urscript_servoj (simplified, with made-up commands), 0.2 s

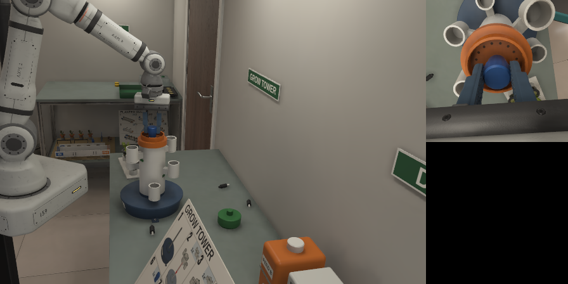R joints -41 7 117 0 56 -68, 373 267 1091, 0 0 -100, -95 -32 0, 31. Torso joints 527. Base. Camera 899 -809 1509, -26 90 -36, 95 30 6
servoj([-0.7092, 0.1159, 2.0501, -0.0058, 0.9757, -1.1833])
rq_move(184)
set_torso([0.527])
set_base([0.000, 0.000, 0.0000])

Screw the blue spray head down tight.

servoj([-0.7103, 0.1130, 2.0543, -0.0082, 0.9685, -0.6921])
rq_move(198)
